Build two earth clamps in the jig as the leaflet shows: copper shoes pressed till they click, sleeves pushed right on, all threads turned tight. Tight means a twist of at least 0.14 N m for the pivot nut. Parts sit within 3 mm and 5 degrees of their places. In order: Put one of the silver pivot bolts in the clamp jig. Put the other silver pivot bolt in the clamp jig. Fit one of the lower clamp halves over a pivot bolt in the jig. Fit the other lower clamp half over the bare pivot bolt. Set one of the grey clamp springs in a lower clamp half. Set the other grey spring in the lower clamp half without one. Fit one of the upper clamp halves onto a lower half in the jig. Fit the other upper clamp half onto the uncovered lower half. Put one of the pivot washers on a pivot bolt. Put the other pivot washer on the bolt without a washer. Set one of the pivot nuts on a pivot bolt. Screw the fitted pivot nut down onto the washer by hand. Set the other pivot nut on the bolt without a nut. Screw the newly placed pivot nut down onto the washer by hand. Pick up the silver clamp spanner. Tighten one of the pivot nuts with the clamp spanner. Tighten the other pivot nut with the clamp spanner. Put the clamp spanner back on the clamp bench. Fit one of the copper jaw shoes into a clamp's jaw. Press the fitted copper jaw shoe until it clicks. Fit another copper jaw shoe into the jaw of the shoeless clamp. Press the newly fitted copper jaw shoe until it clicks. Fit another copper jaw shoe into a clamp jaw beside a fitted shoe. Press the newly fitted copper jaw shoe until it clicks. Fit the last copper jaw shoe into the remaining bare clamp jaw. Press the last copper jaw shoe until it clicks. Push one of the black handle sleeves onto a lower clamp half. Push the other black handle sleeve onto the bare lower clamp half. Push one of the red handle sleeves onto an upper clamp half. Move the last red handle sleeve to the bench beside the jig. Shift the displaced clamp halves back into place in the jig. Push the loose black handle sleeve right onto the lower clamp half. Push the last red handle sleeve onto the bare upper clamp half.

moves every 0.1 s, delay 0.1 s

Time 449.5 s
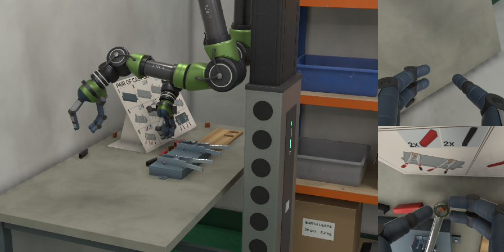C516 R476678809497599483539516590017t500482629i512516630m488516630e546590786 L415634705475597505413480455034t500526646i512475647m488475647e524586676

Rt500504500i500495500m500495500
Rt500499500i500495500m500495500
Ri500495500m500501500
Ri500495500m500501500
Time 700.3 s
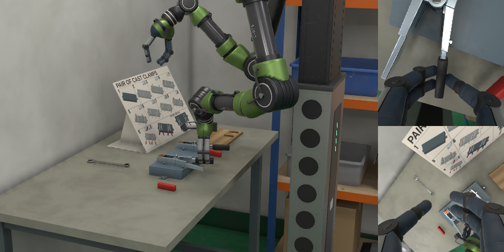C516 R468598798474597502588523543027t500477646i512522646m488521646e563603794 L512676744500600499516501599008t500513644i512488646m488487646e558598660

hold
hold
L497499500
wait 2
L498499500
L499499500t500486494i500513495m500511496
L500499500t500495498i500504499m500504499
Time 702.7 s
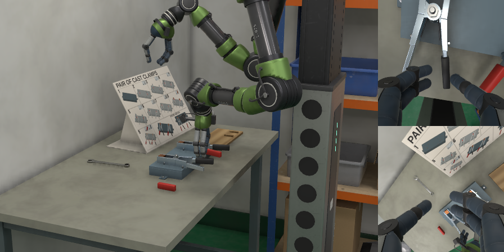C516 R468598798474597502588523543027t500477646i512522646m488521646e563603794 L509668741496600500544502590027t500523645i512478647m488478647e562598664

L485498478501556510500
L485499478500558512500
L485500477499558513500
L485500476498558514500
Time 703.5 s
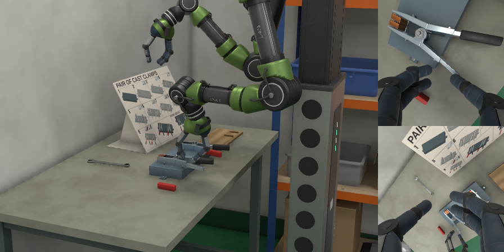C516 R468598798474597502588523543027t500477646i512522646m488521646e563603794 L497668726477596517594526479027t500523645i512478647m488478647e564599671

L483502478487557510500
L482501478485557506500
L481500479483557503500
L480499480482556500500
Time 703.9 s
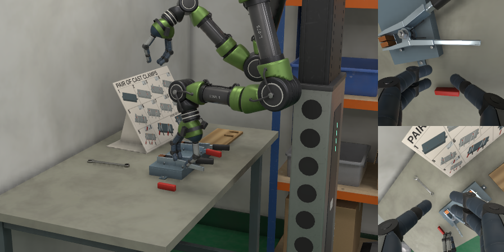C516 R468598798474597502588523543027t500477646i512522646m488521646e563603794 L490668718481596519550526418027t500523645i512478647m488478647e562600672

L480498481482556498500
L480498481483556496500
L480499482484556495500
L483505482487552495500
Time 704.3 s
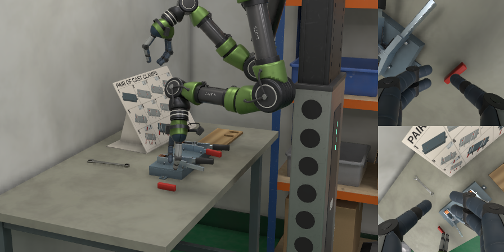C516 R468598798474597502588523543027t500477646i512522646m488521646e563603794 L484668712493599510497510401027t500523645i512478647m488478647e559601674

L485511484490546496500
L490516489494532498500
L495518494497519499500
L498513498
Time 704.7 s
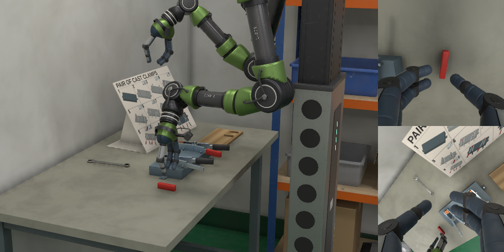C516 R468598798474597502588523543027t500477646i512522646m488521646e563603794 L479673707500600500448500414027t500523645i512478647m488478647e559601675

L500507499
hold
hold
hold
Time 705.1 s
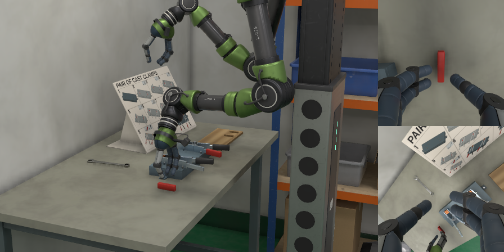C516 R468598798474597502588523543027t500477646i512522646m488521646e563603794 L479675707500600500447500416027t500523645i512478647m488478647e559601675

L501505500500498501500
L501511500500496501500
L501516500500494501500
L501519500500494500500
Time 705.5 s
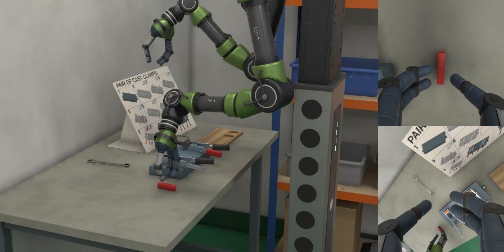C516 R468598798474597502588523543027t500477646i512522646m488521646e563603794 L479678707500600500451500413027t500523645i512478647m488478647e558602675

L501519500
L502517499500498500500
L502513499
L501509499
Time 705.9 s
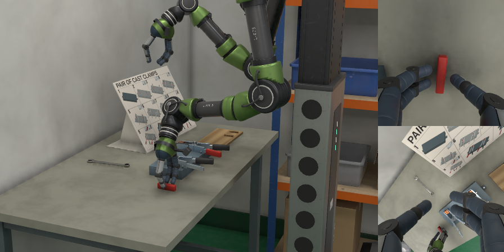C516 R468598798474597502588523543027t500477646i512522646m488521646e563603794 L479684706500600500453500412027t500523645i512478647m488478647e557602677

L501505500
hold
hold
Lt500496500i500505500m500504500
Lt500495500i500506500m500505500
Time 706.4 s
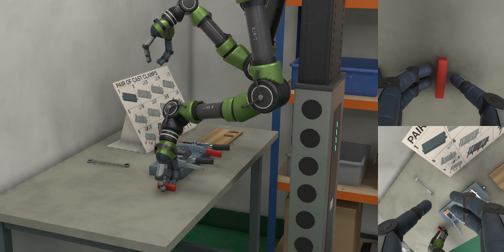C516 R468598798474597502588523543027t500477646i512522646m488521646e563603794 L479685707500600500453500412027t500523645i512478647m488478647e556602677

Lt500495500i500506500m500505500
Lt500495500i500506500m500505500
Lt500495500i500506500m500505500
Lt500495500i500506500m500505500
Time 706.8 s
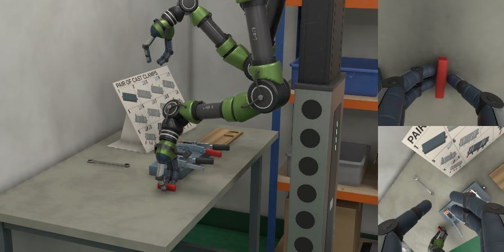C516 R468598798474597502588523543027t500477646i512522646m488521646e563603794 L479685707500600500453500412014t500516646i512485647m488484647e556602677

Lt500497500i500506500m500505500
Lt500496498i500504498m500503499
Lt500488494i500510495m500508496
Lt500480490i500515492m500514493
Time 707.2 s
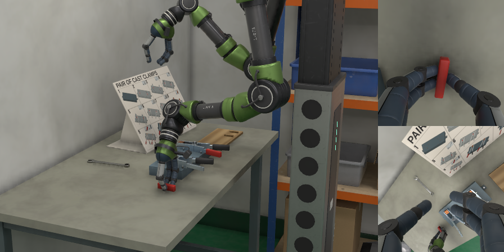C516 R468598798474597502588523543027t500477646i512522646m488521646e563603794 L480685707500600500453500412010t500514645i512488647m488487647e556602677

Lt500479490i500517492m500516493
L500497500
L501493500t500481491
L501487500
